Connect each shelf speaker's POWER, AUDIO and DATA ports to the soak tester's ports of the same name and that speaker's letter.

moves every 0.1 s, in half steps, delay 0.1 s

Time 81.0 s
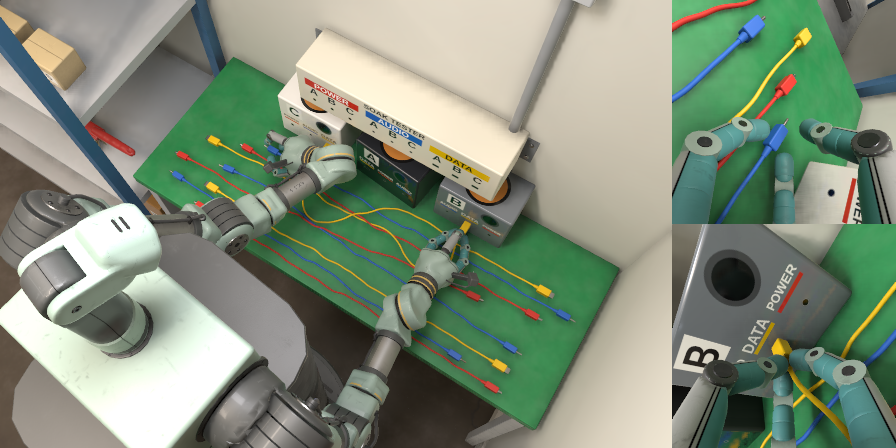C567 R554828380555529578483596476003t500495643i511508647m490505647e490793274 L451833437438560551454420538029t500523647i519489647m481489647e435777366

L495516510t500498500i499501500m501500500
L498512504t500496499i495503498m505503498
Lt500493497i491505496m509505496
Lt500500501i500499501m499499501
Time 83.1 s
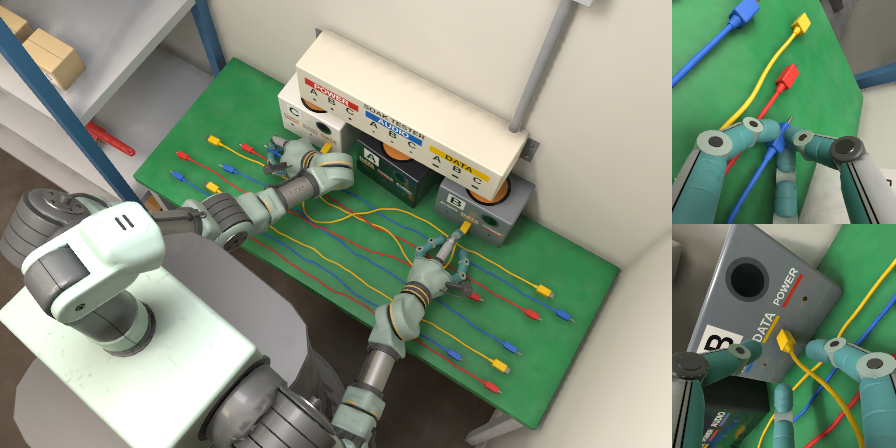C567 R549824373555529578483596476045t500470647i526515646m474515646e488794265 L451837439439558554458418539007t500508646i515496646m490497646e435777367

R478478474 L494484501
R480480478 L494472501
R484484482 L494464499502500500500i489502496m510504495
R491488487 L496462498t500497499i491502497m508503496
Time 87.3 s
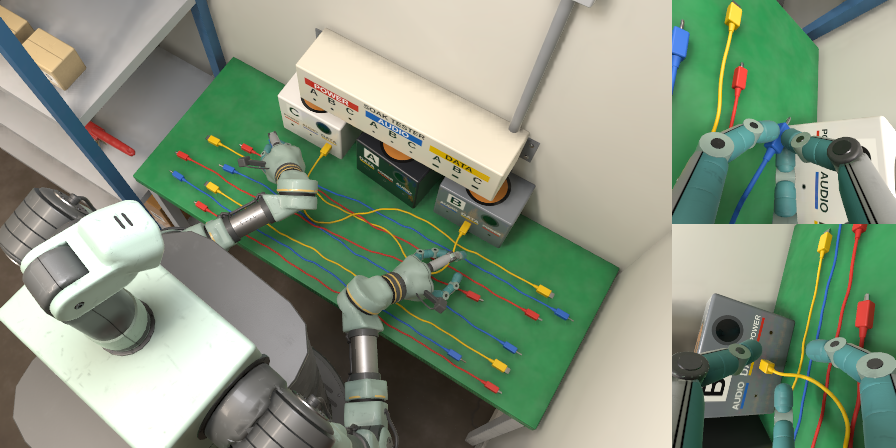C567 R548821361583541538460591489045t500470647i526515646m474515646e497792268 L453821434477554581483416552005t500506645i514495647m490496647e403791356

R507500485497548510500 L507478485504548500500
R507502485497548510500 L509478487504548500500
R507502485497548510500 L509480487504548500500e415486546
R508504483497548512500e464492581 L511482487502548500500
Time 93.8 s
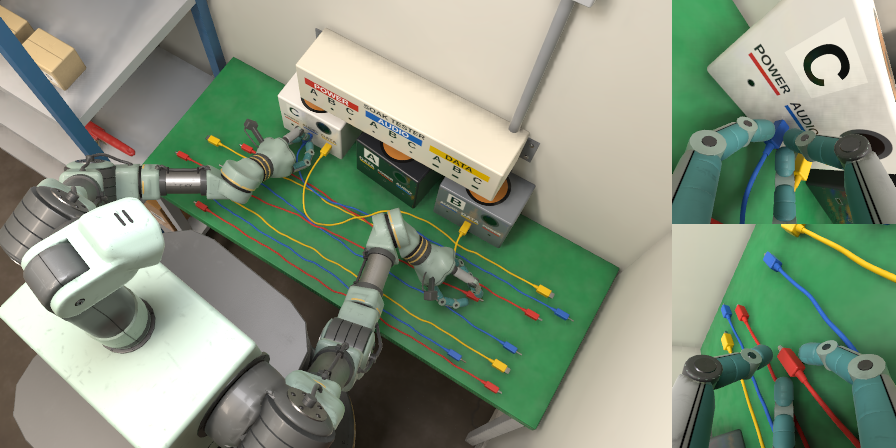C567 R559836350573557462450582527027t500481647i520511646m481510646e492782309 L468825438554550568531413540017t500511644i519491646m485492646e370775387

Rt500505500i496499500 L477474466t500510501i502497500m494496500
Rt500505500i496499501m505499500 L479476468
R505506492t500505500i496500501m506499500 L481476470
Rt500505500i495500500 L482480476
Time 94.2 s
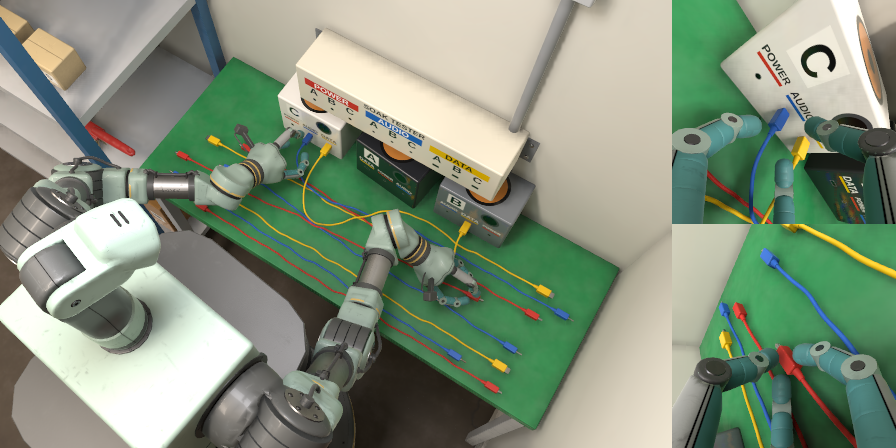C567 R558836350573557463450582527018t500487647i517507646m482508647e493782309 L464822433554550568531413540044t500529646i527485646m475485646e365775386

Rt500505500i494499500m507499500 L486482481
Rt500505500i495499500m507499500 L491488485
R503504492t500502499i497501500m507499499
Rt500504498i495499498m506499497
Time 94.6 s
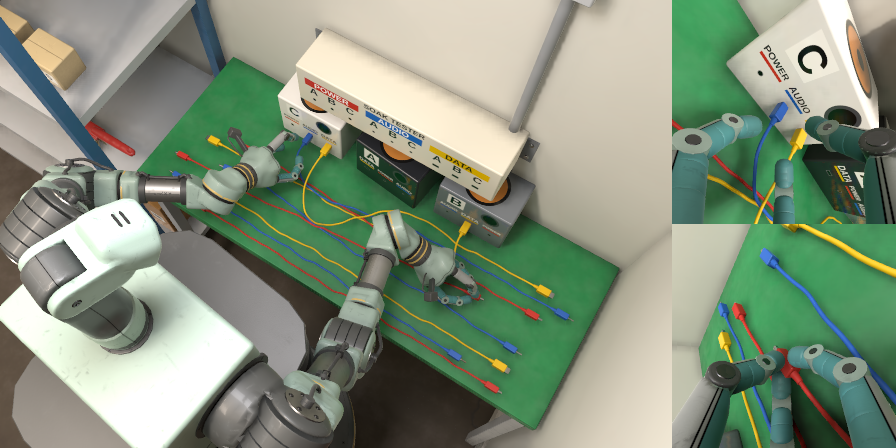C567 R559837350573557462450582527008t500492647i512505647m486505648e493782309 L462819430554550568531413539044t500530646i526485646m475485646e362774385

R501502492t500508496i490496495m511497494
R501500492t500510495i488495494m513495493
R501496492
R501492494
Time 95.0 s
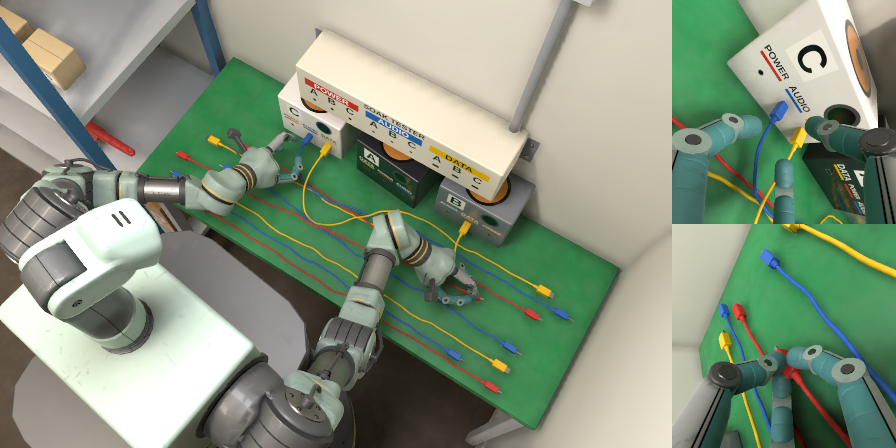C567 R559837350573557462450582527005t500494646i511505646m487505647e493782309 L461819430554550568531413540044t500530646i526485646m475485646e361774385

R501486494t500508496
R500476496
R500466496
R498462498
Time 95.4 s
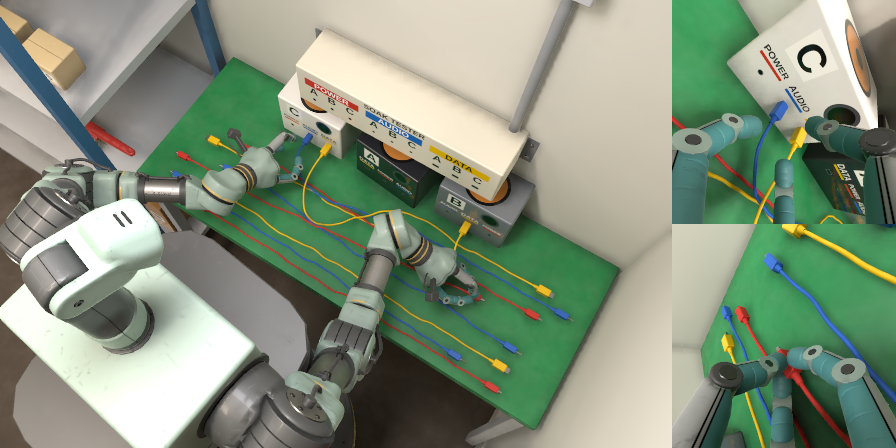C567 R559834350573557462450582527005t500495646i511505647m487505647e492783308 L461819430554550568531413539044t500530646i526485646m475485646e361774385

R498464498
R498474498
R500486496
hold
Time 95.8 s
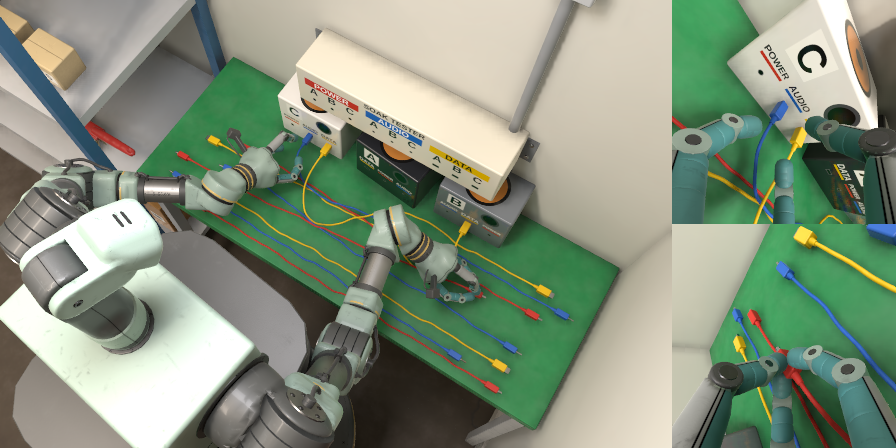C567 R559829350573557462450582527005t500495646i511505647m487505647e491783307 L461819430554550568531413540044t500530646i526485646m475485646e361774385

hold
R500494500500494500500t500509496i487494494m514494493 L496494500500494500500
R502488502500488500500t500510495i485493492m516493492 L490492503500488500500
R502482504500478498500i485492491m516492491 L481488506500478500500
R503478506500470498500m517492491 L475484510498470500500
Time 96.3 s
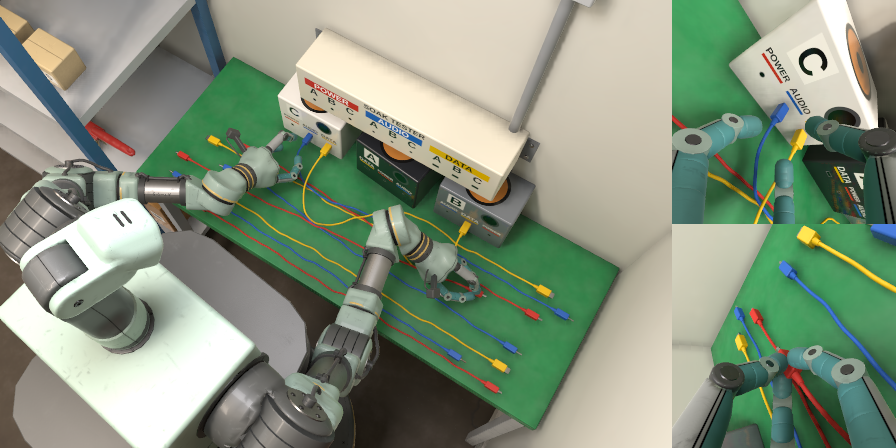C567 R559829350574557465449582525004t500496646i511506647m488505647e491785305 L460819430551550570529413541044t500530646i526485646m475485646e362775383

R503476508500462498500 L471482511498462500500
R503474510500456498500 L468482515498458500500
R501474510502454498500 L468484515498454500500
R501472510502452496500 L468484515498454500500
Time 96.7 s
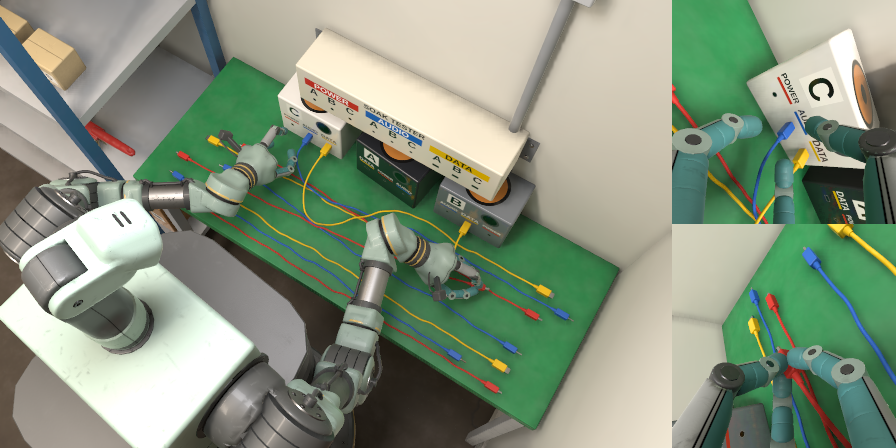C567 R560825352580556479446583515004t500496646i511505647m488505647e493787297 L456817433538551577521414546044t500530646i526485646m474485646e364779379

R501474510502452496500 L468486515498452500500
R501474512500452496500 L470486515498454500500
R501476512500452498500 L473490513498454500500
R501476510500454498500 L475490514498454500500
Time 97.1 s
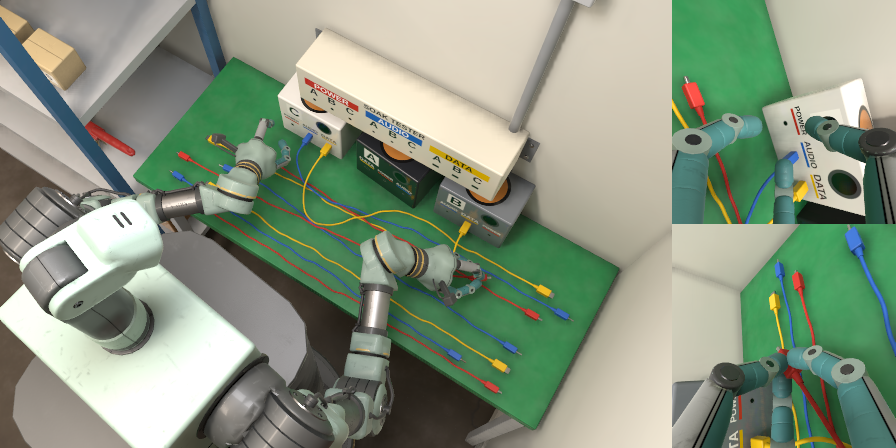C567 R560821355584555505445584499004t500496646i511505647m488505647e501790282 L449814436514552584506415552044t500530646i526485646m474485646e374786370

R501478510500454498500 L477492514498452500500
R501478510500454498500 L479492514498452500500
R503480510502452496500 L481496512498452500500
R503482510502452498500 L481500510498454500500
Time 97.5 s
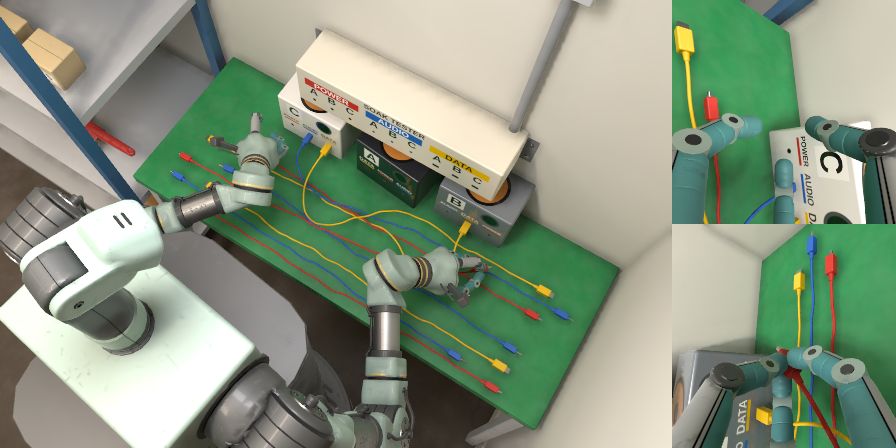C567 R560818358581554524448584486004t500496646i511505647m488505647e508788273 L445814439493553584493415553044t500530646i526485646m474485646e383789365

R501484510502452498500 L483504508498454500500
R501486510500452498500 L484510504498454500500
R499494510500452496500 L486516501496454500500
R501500510500452496500 L488520499496454500500
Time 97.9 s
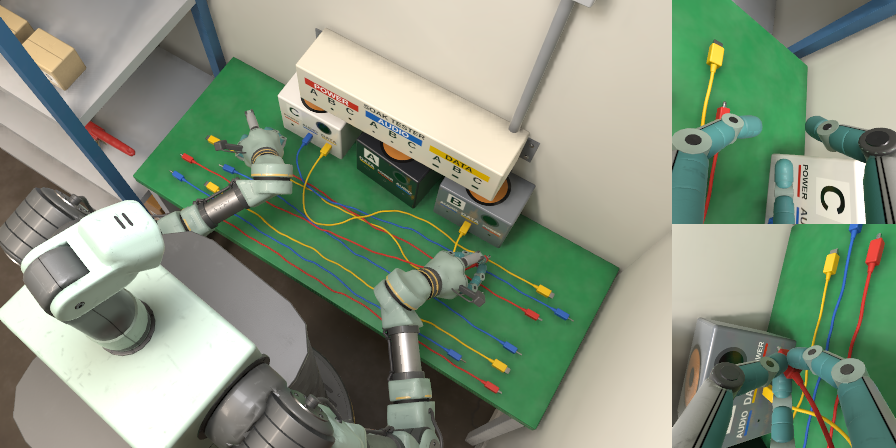C567 R561815361570552548456585471004t500496646i511505647m488505647e523781261 L441815440469555578477416549044t500530646i526485646m474485646e400791360

R499518508500452498500 L490526495496454500500
R501534508500454498500 L491530491498452500500
R508552519500460498500 L491536487498452500500
R519556534502470498500 L493540485498454500500
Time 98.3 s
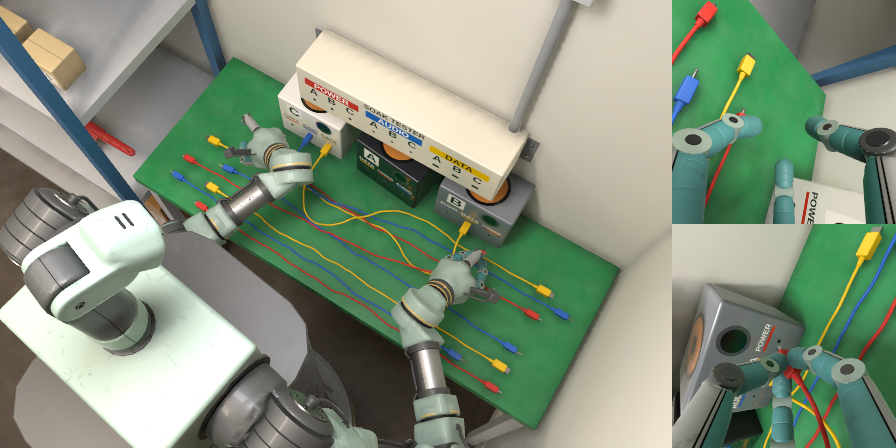C567 R560819363556551565467586461004t500496646i511505647m488505647e532774256 L439820439449556565464417543044t500530646i526485646m474485646e414789358

R522546540500480500500 L496540484498460500500
R520530538500490500500 L496538484498464500500
R514512525 L495532485498472500500
Ri484493491m517492490 L497524488498478498500
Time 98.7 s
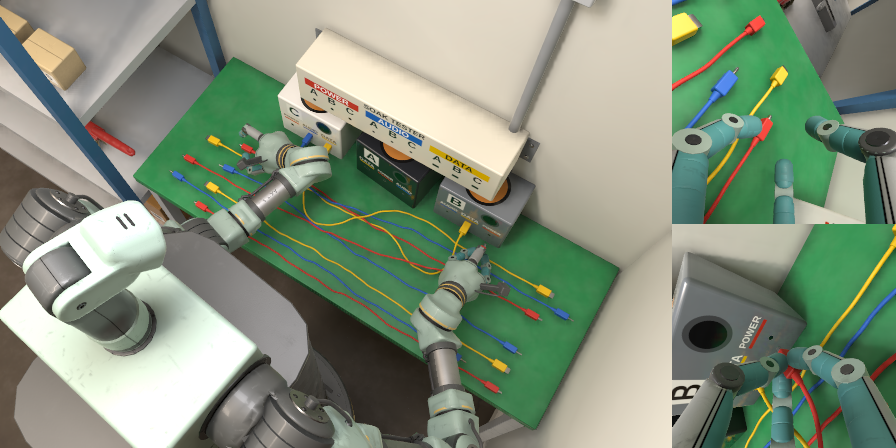C567 R564826369548551571472586458004t500496646i511505647m488505647e534773260 L438826437436556553456417535044t500530646i526485646m474485646e423785359

L497514492
hold
hold
hold
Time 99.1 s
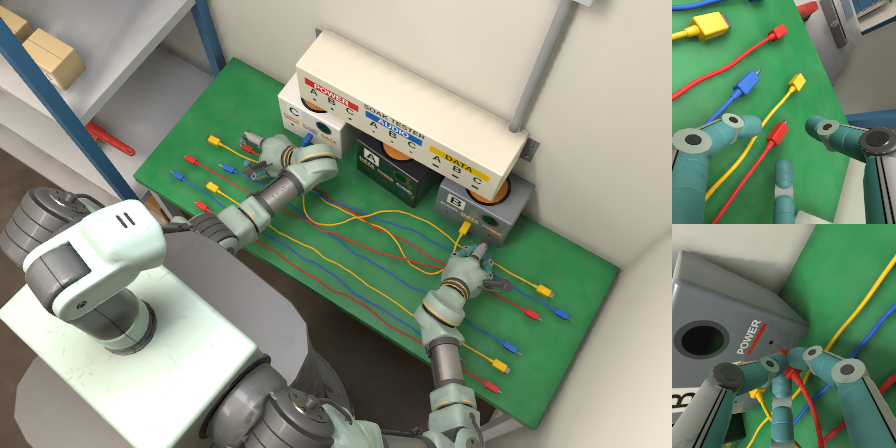C567 R565827370548551571472586458004t500496646i511506647m488505647e534773262 L438830435432557546452418531044t500530646i526485646m474485646e427783360

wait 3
R496496502 L496498502
R494496501
hold
L496498500
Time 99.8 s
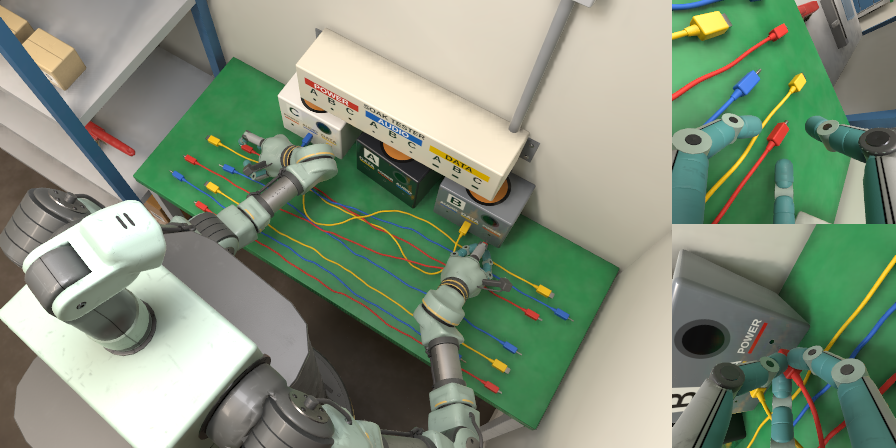C567 R564827371548551571472586458004t500496646i511506647m488505647e534773262 L438830435432557546452418531044t500530646i526485646m474485646e427783360

hold
hold
R501496506502496500500
R505496511502494498500
R509496513502494498500
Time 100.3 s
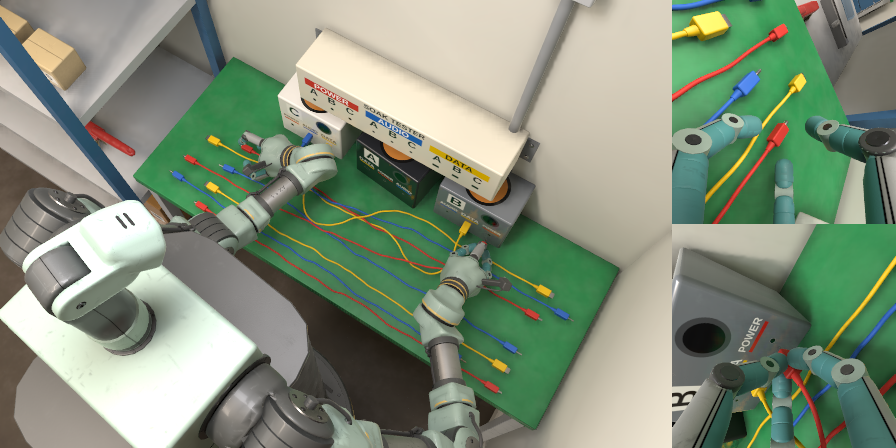C567 R565827372547550572472586458004t500496646i511506647m488505647e534773263 L438830435432557546452418531044t500530646i526485646m474485646e427783360

R507496513
R505496513
R503496510
R501496506
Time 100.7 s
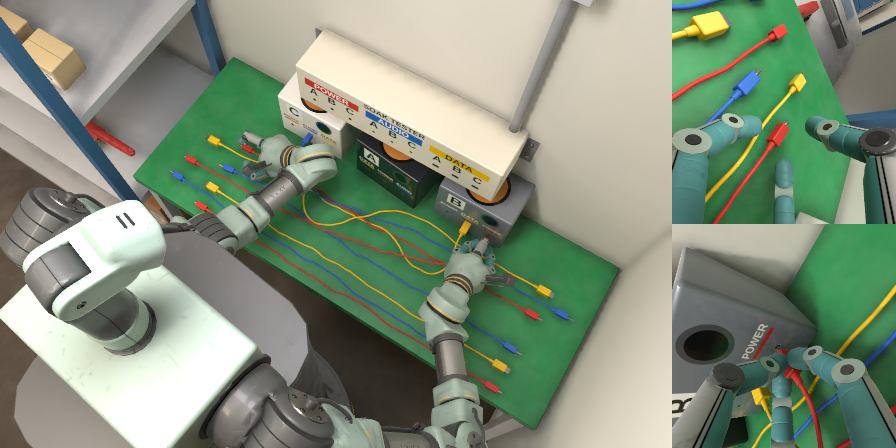C567 R566827374546550573473587458004t500496646i511506647m487505647e535772265 L438830435432557546452418531044t500530646i526485646m474485646e427783360

hold
Ri485492492m518493490
hold
hold
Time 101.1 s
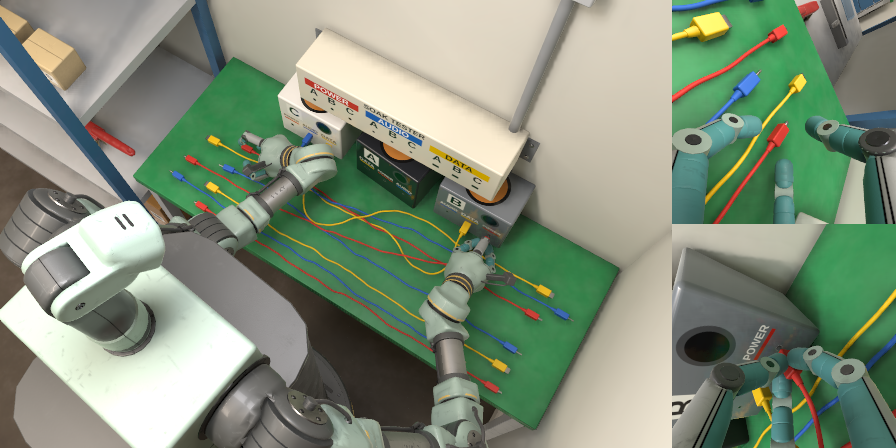C567 R566827374546550573473587458004t500496646i511506647m488505647e535772265 L438830435432557546452418531044t500530646i526485646m474485646e427783360

R502498504t500513492i480489487m523490486
R504498504502498500500t500514492i479489486m524489485
R503498506502496498500m524489484
R503496506i479489486
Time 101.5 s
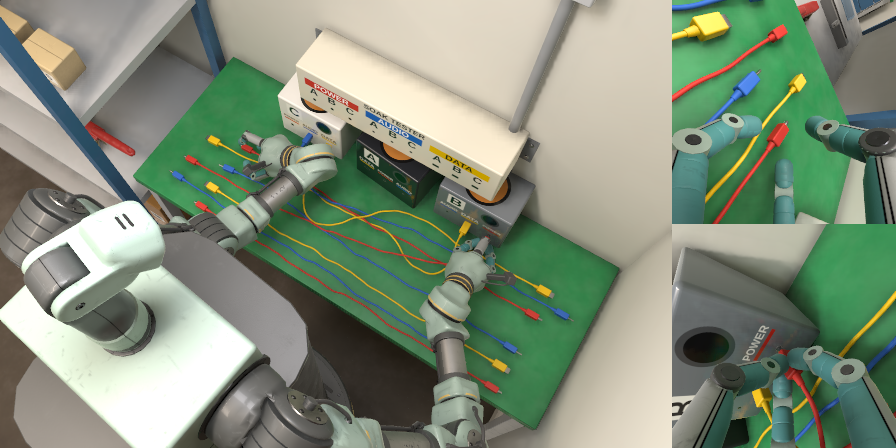C567 R566827374546550574473587458003t500497645i511506646m488506647e535772265 L438830435432557546452418531044t500530646i526485646m474485646e427783360

R503496506
R503496506
R505496509
hold
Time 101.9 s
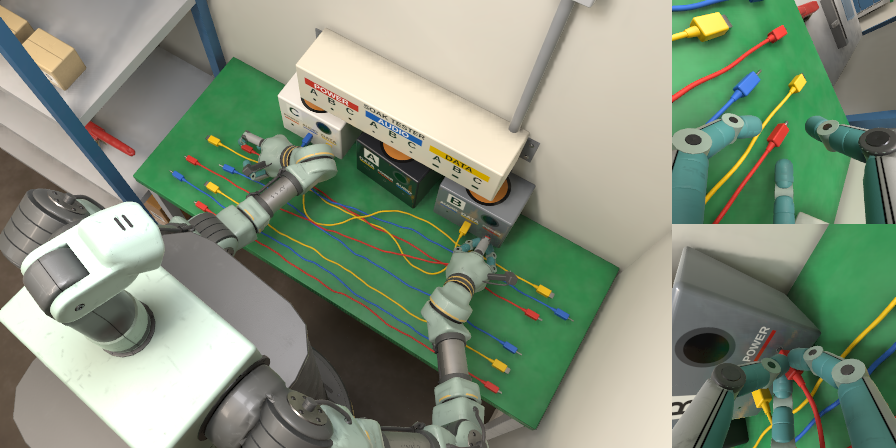C567 R567827374545549575474587458003t500497645i511506646m488506647e535772265 L438830435432557546452418531044t500530646i526485646m474485646e427783360

R505494509
hold
hold
R503494508
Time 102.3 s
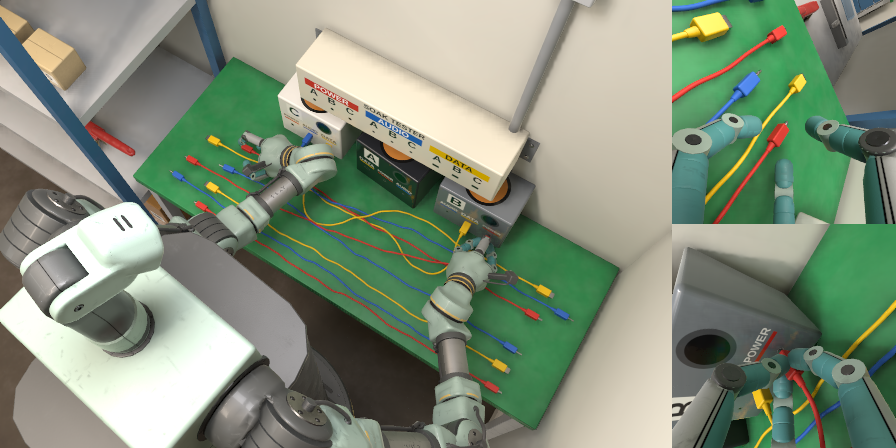C567 R567827374545549575474587458003t500498645i511506646m488506647e535772266 L438830435432557546452418531044t500530646i526485646m474485646e427783361

hold
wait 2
Rt500511493
R503494506500500500500
R503494508498500502500
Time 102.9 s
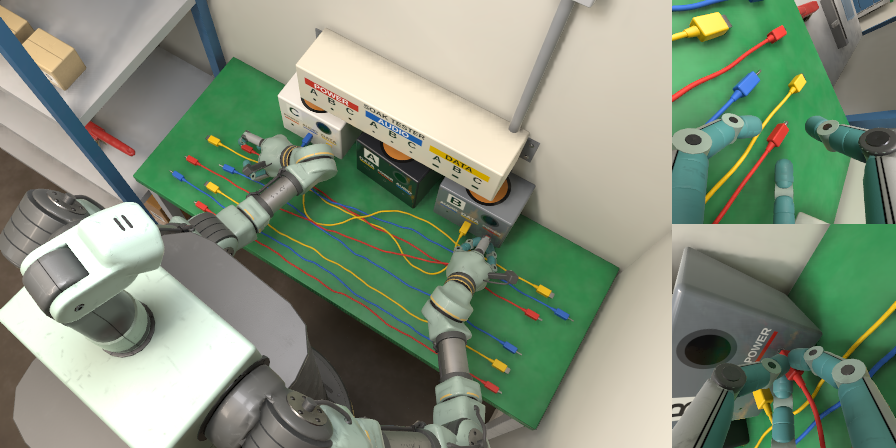C567 R567827375545549575474587458003t500498645i511506646m488506647e536772266 L438830435432557546452418531044t500530646i526485646m474485646e427783361

R503492508
hold
R503492508
hold
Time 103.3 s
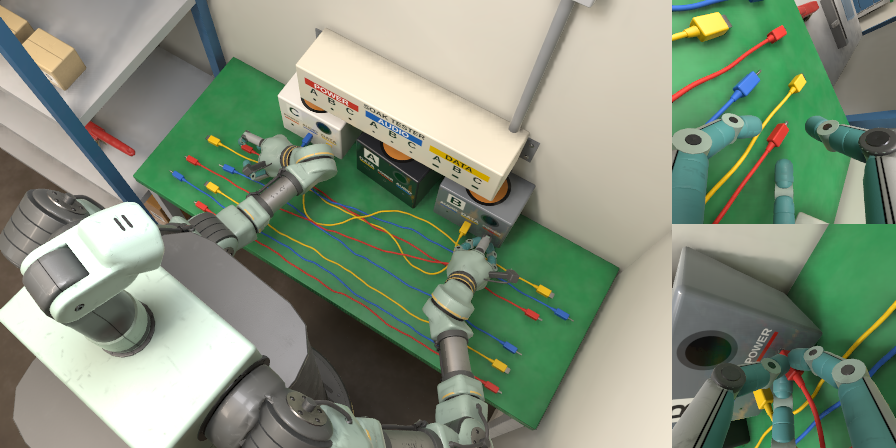C567 R567827375544551574473586457003t500498645i511506646m488506647e537771266 L438830435432557546452418531044t500530646i526485646m474485646e427783360

hold
R503496508
R503498508
R503500508
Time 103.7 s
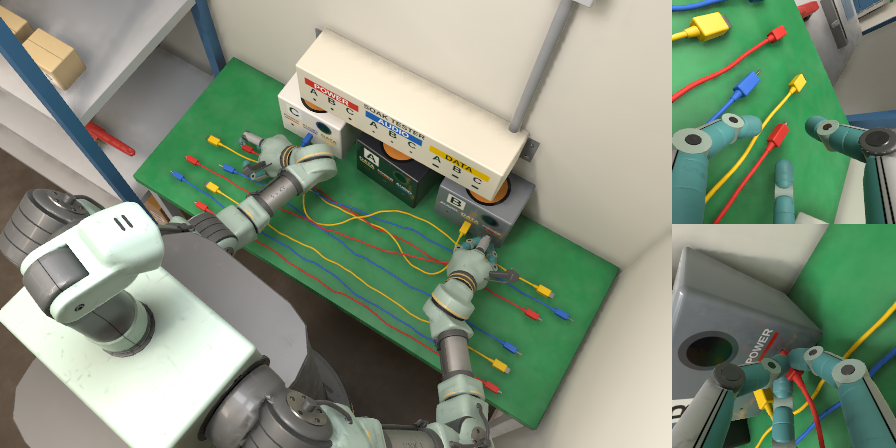C567 R567827375544551574473586456003t500498645i511506646m488506647e537770266 L438830435432557546452418531044t500530646i526485646m474485646e427783360

R503498508
R503494508
hold
hold
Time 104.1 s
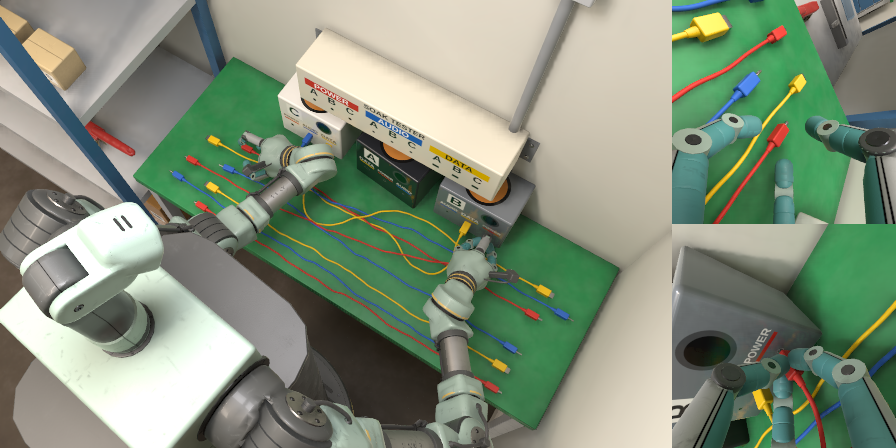C567 R567827375544551574473586457003t500498645i511506646m488506647e537771266 L438830435432557546452418531044t500530646i526485646m474485646e427783361

hold
R498496500500500500500t500505497i489494494m513494493
R496496498t500500499i499500500m501500500
Rt500499500i501501500m499501500
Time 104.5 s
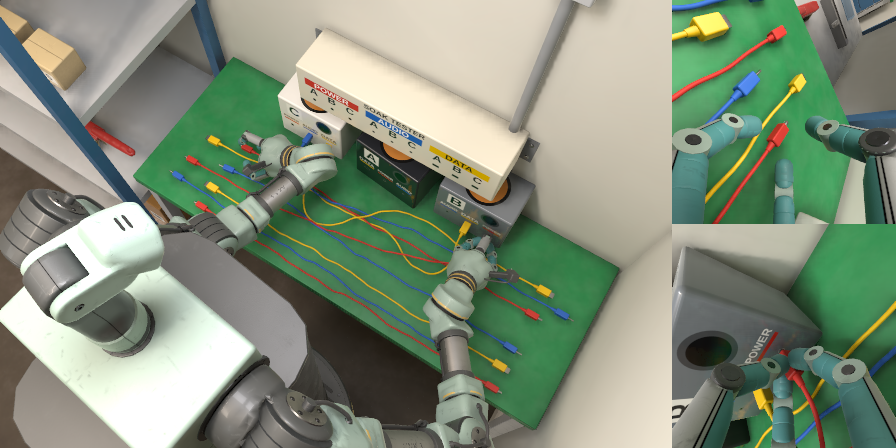C567 R567827375544551574473586456004t500497645i511506647m488506647e537771266 L438830435432557546452418531044t500530646i526485646m474485646e427783361

Rt500498500i502501500m498501500
Rt500496500i503502499m498501499
R496496498t500488500i506504499m495504499
R493498491506500497500t500487501i506504500m494505499
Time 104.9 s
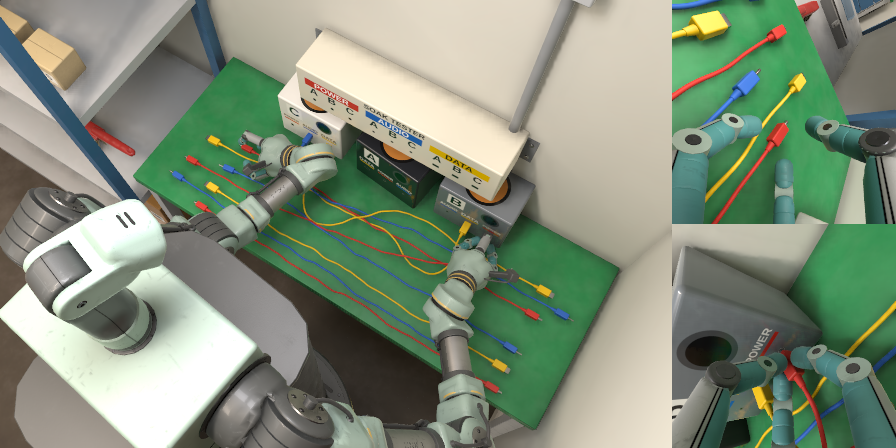C567 R567827375544551574473586456014t500491645i515509646m484508647e537771266 L438830435432557546452418531044t500530646i526485646m474485646e427783360

R489500487511502493500t500490501i503502500m496503499
R484506482521502486500t500495501i500500501m500501500
R484508482528504483500m502499500e404570477
R486514483530506481500i499499500e385578485
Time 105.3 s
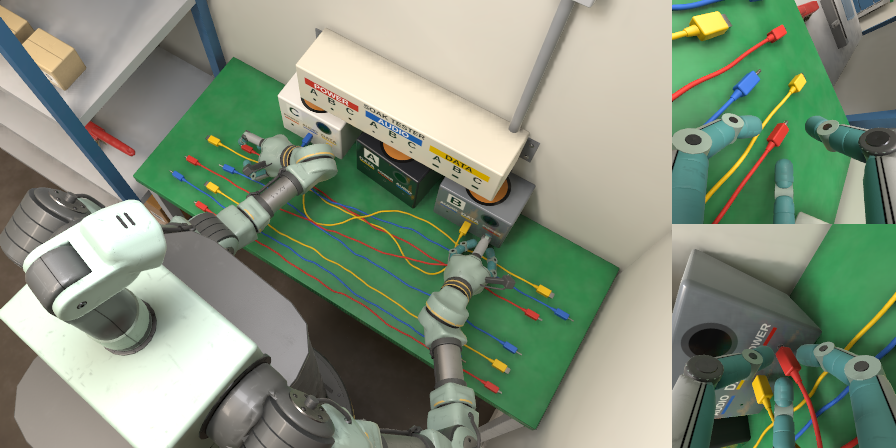C567 R566827373547543577477590463025t500481646i518511647m481511646e533774263 L438830435432557546452418531044t500530646i526485646m474485646e427783360

R489514485526506482500e377574500
R491514487e407550507
R495508491507502493500e445528509
Rm501500501e479510506
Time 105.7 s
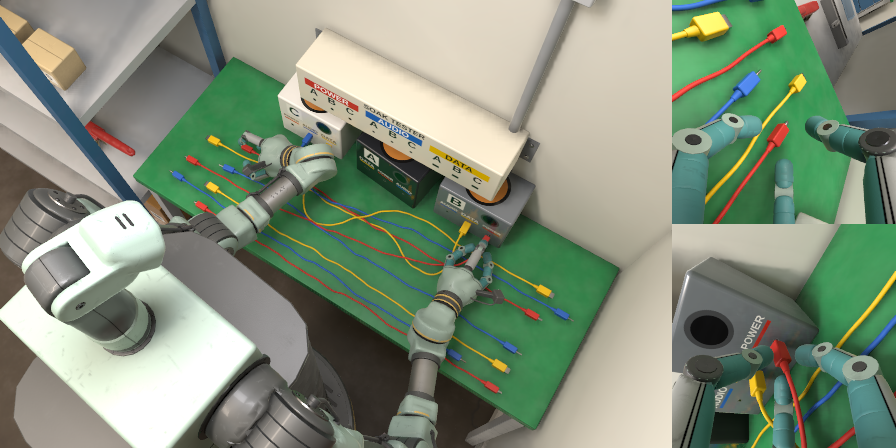C567 R564830371552528581484596477024t500481646i517510646m483510646e513786261 L437830435432557546452418531044t500530646i526485646m474485646e427783360

hold
hold
R498496500
Rt500505500i496498500m505497500
hold
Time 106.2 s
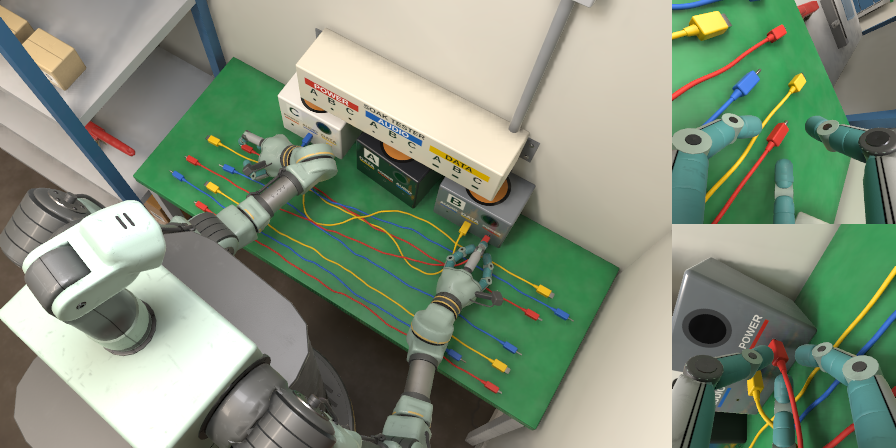C567 R564830371552528581485596477023t500481646i517510646m483510647e512787261 L438830435432557546452418531044t500530646i526485646m474485646e427783360

R498494500t500505500i496498500m506497499
Rt500505500i496497500m506497499
Rt500505500i496497500m505497500
Rt500505500i496497500m500499500
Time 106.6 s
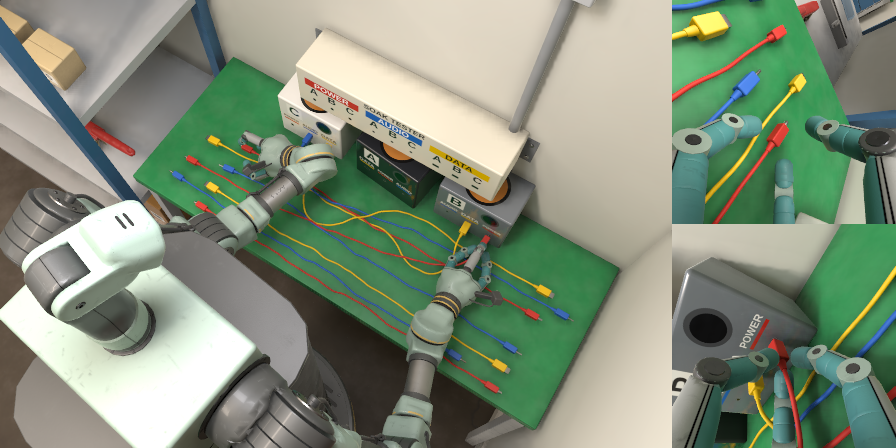C567 R564829371552528580485596477010t500488647i512507647m490506647e512787261 L438830435432557546452418531044t500530646i526485646m474485646e427783360

R500496502t500499500i495498500
R503498508i495498500
R507498513i495497500
R507496513t500505498i495497497m507496497
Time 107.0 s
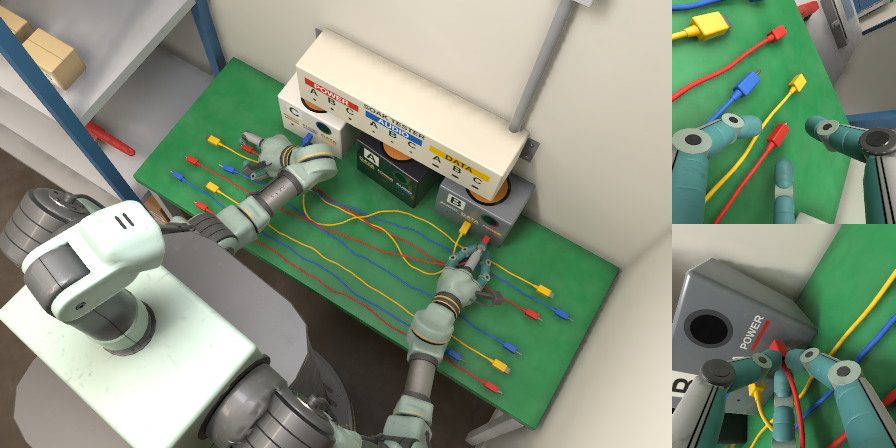C567 R564829371552528580485596477007t500488647i508505647m489506647e512787261 L438830435432557546452418531044t500530646i526485646m474485646e427783360

R507492515t500508497i494496495m510495495
R509492515
R509492515
R510492517
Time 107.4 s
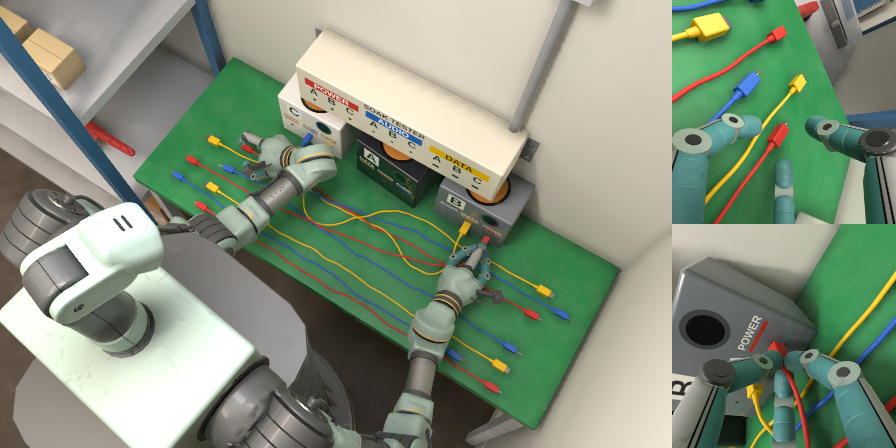C567 R565830372552528580484596476005t500490646i508505646m489507647e512787263 L438830435432557546452418531044t500530646i526485646m474485646e427783360

hold
R510490517m508494496
R510490519
hold
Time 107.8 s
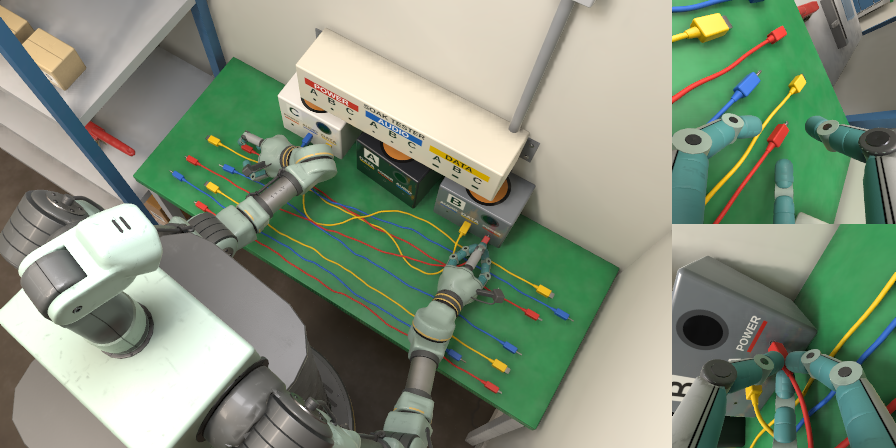C567 R565830372552529580484596476005t500492645i508506646m489508647e513787264 L437830435432557546452418531044t500530646i526485646m474485646e427783361

R510488519
hold
R512486519
hold
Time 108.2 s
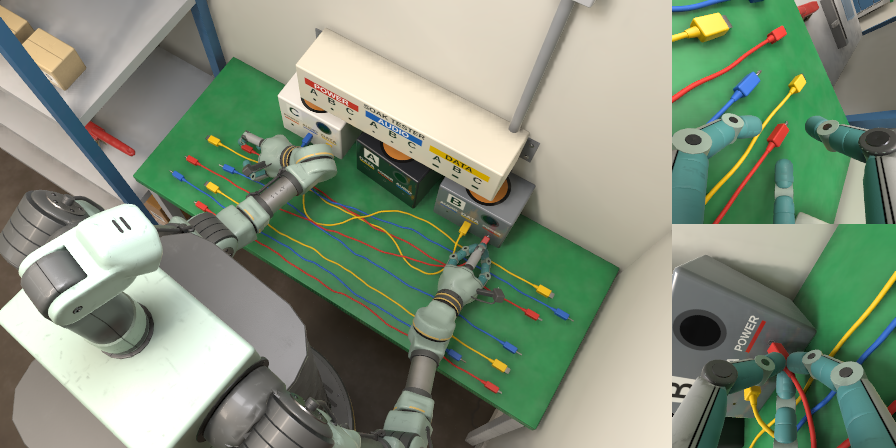C567 R565831372552529580484596476005t500493645i508507646m489509647e513787264 L438830435432557546452418531044t500530646i526485646m474485646e427783361

hold
hold
R512484521
hold
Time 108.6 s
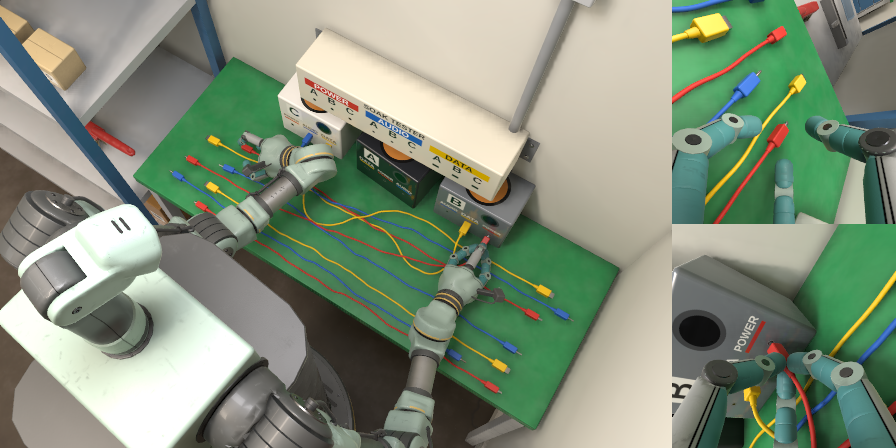C567 R565831372552529580484596476005t500493645i507508646m489509647e513787264 L437830435432557546452418531044t500530646i526485646m474485646e427783361

R514482523
R516480526
hold
R516478526
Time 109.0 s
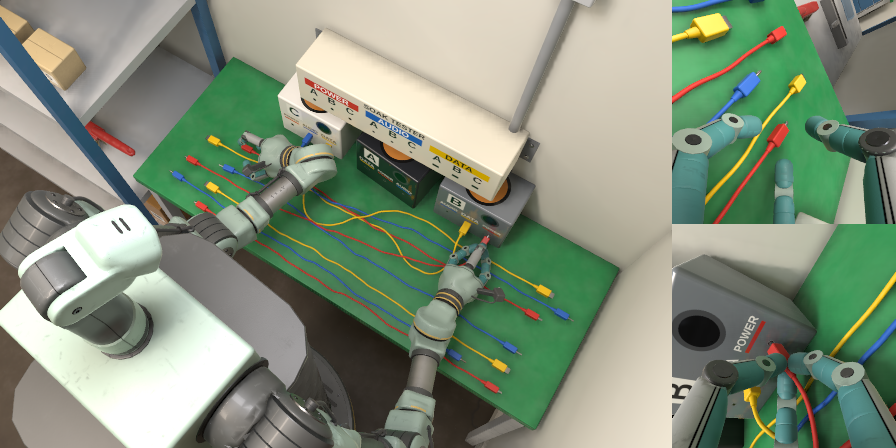C567 R565831372552530580484596475006t500494644i507509646m489510647e513786264 L437830435432557546452418531044t500530646i526485646m474485646e427783361

R516478526
R516476526
R516474524
R514474521
